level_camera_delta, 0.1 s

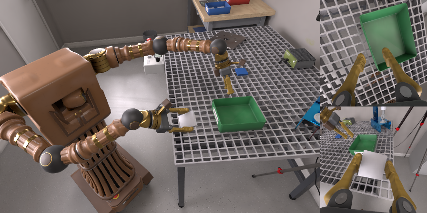R 53 547 459, 88 40 26, 13 32 -94, 59. L 283 614 702, 31 91 -27, -5 -27 -96, 45. Camera 732, -6 71 70, 100 8 0

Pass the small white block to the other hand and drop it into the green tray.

R500500499497500502491 L508517502503500495500
